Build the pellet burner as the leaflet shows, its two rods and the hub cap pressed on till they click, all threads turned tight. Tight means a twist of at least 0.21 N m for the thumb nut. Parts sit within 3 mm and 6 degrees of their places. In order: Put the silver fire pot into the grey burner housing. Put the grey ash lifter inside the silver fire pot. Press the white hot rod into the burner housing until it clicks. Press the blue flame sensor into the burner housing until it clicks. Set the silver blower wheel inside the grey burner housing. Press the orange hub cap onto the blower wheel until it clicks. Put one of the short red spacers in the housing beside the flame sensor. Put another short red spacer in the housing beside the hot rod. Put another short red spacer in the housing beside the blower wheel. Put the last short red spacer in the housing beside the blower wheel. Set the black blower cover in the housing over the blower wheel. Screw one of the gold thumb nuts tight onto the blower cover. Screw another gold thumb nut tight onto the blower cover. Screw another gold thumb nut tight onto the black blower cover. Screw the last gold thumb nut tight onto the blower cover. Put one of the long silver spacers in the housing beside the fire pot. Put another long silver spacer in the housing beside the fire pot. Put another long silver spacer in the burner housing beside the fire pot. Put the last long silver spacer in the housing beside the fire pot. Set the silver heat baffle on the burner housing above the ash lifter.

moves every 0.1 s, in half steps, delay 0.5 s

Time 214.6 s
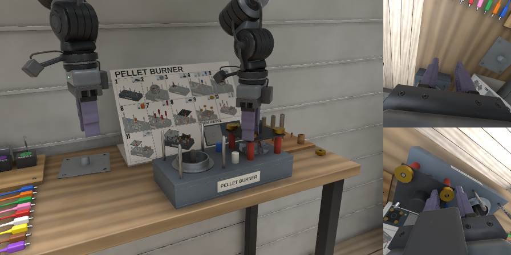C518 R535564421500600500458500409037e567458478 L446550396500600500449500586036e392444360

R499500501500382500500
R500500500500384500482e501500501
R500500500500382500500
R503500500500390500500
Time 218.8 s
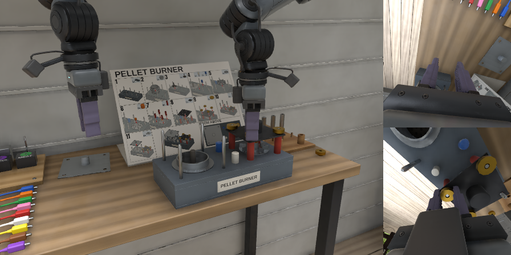C518 R536564421501600500500500600027e579469475 L447550396500600500449500586036e392444360

R500498500500382500500
R500500500500384500500
R500500500500382500500
R500500500500382500500e496496501
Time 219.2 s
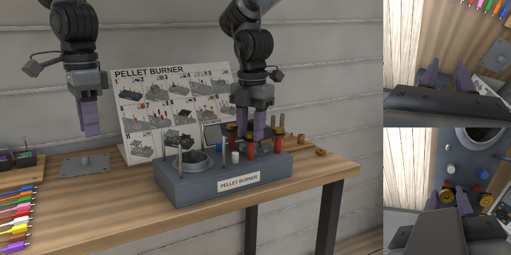C518 R535564421500600500428500570037e574465476 L446550395500600500449500586036e392444360

R500500500500382500500e504506499
R503500500500384500500e508506500
R500500500499384501500
R500500500500382500500e500500500
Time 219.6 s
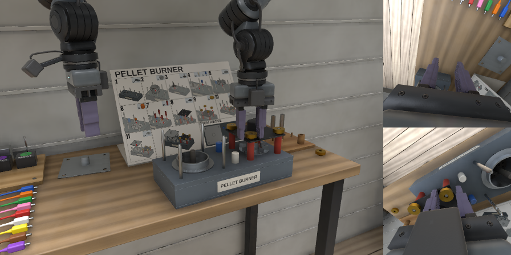C518 R535564421500600500403500477037e568459477 L446550395500600500449500586036e392444360

R499500501500382500500
R500500500500382500500e501502499
R500500500500382500500e507508499
R501500499500382500500e503502500
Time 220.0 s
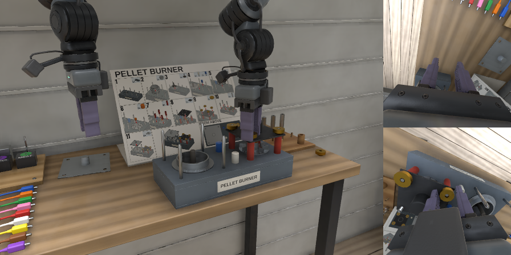C518 R535564421500600500448500415037e568458478 L446550395500600500449500586036e392444360

R500500500500382500500e499498501
R499500501500382500482e500496503
R500500500500382500500
R500500500500392500500
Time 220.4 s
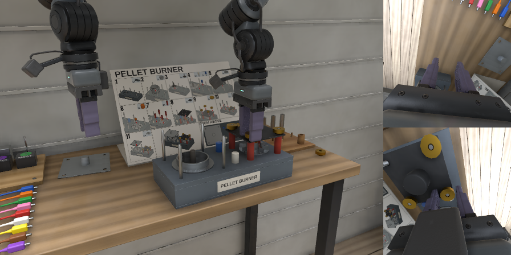C518 R535564421500600500534500406037e567457478 L446550395500600500449500586036e392444360

R500500500500432500500
hold
hold
hold
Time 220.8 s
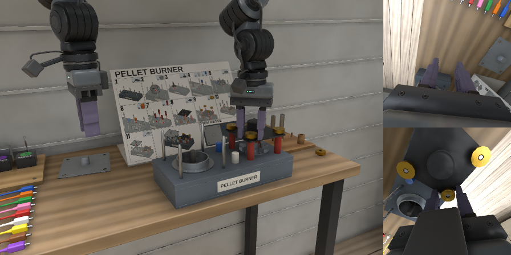C518 R535564421500600500598500479037e567458478 L446550395500600500449500586036e392444360

hold
hold
R496500498500550500500
R496500498500598500490
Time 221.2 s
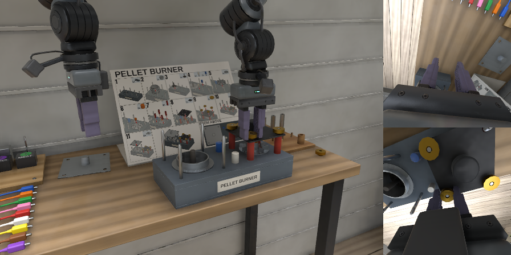C518 R535564421500600500595500531027e563454478 L446550396500600500449500586036e392444360

R496500498499616501500
R496500498499618501500
R496500498500618500500
R496500498500618500500
R496500498501618501500
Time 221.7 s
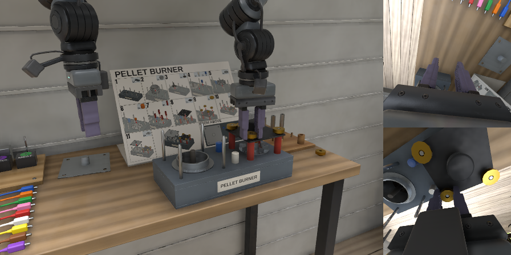C518 R535564421500600500599500517027e565455478 L446550396500600500449500586036e392444360

R496500498501620501500
R496500498501620501500
R496500498501618501500
R496500498501618501500e520522492
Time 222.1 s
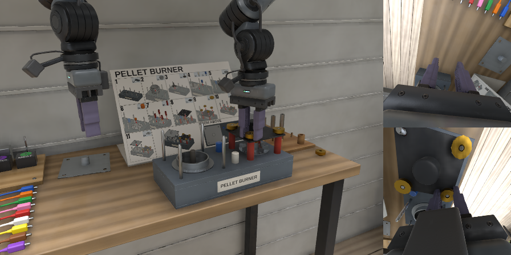C518 R536564421501600500569500427027e572462477 L447550396500600500449500586036e392444360

R494500500501618501500e506508497
R494500500501618501500e500502500
R494500500501618501500e500502500
R497500500501618501500e496496501
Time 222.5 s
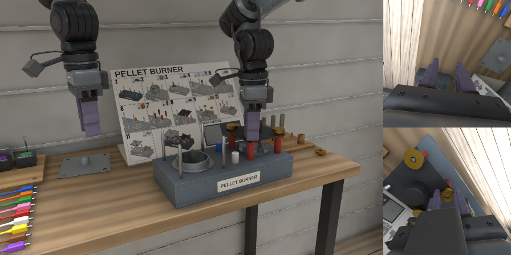C518 R536564421501600500486500401027e578469475 L447550396500600500449500586036e392444360

R497500500501620501500
R497500500500620500500e496500498
R497500500500618500500
R497500500500618500500e494498500
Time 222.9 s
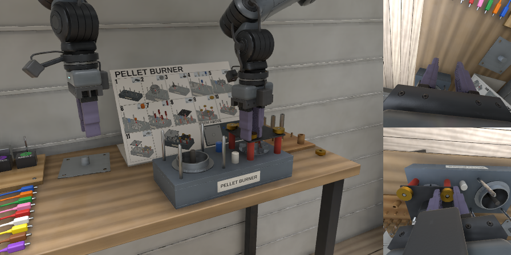C518 R535564421500600500421500438027e581471474 L447550395500600500449500586036e392444360

R497500500500618500500e493494501
R497500500500618500500e496500498
R497500500500618500500e497500500
R497500500500618500500
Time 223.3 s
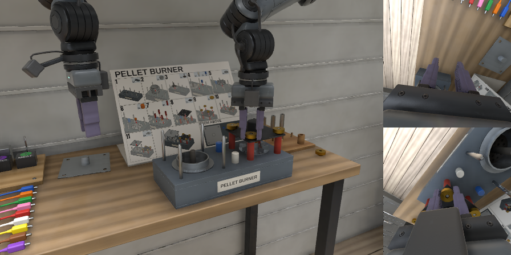C518 R535564421500600500406500533027e581471474 L447550395500600500449500586036e392444360

R497500500500616500500e499502499
R497500500500616500500e497498500
R497500500500610500500
R497500500500570500500
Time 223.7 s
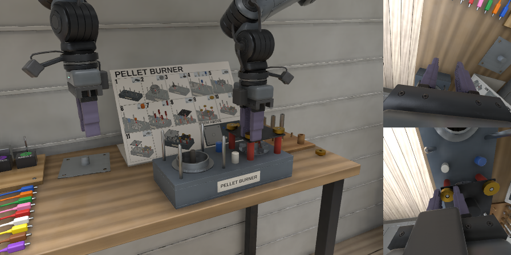C518 R535564421500600500456500590027e581471474 L446550396500600500449500586036e392444360

hold
R497500500500504500500
hold
R497500500500500500510
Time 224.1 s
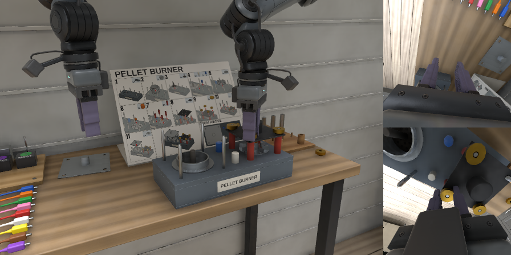C518 R535564421500600500551500586027e581472474 L446550396500600500449500586036e392444360

hold
hold
hold
hold
hold
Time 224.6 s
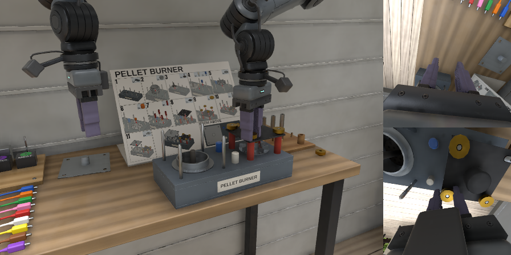C518 R535564421500600500568500574027e583474473 L446550395500600500449500586036e392444360

R501500499500492500500
R501500499500450500500e489488505
R500500500500406500500
R499500501500388500500
R500500500500384500500e474470511
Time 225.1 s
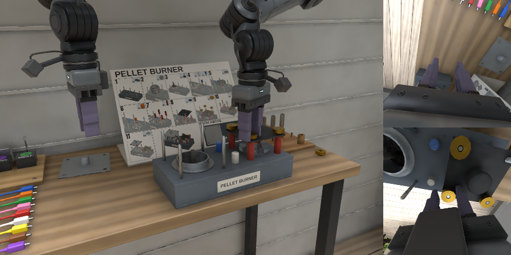C518 R535564421500600500568500574037e582474473 L446550395500600500449500586036e392444360

R500500500500384500500
R500498500500384500500
R501500499500384500500
R500500500500384500500e469470505
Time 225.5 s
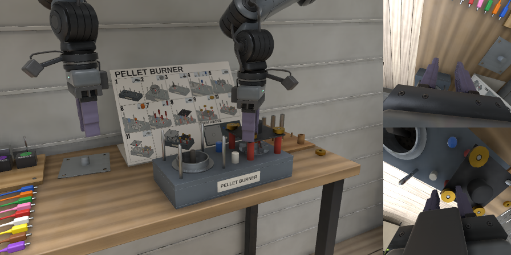C518 R535564421500600500526500597037e580471474 L446550396500600500449500586036e392444360

R499500501500384500500
R499498501500382500500
R501500499500382500500e484486501
R501500499500384500500
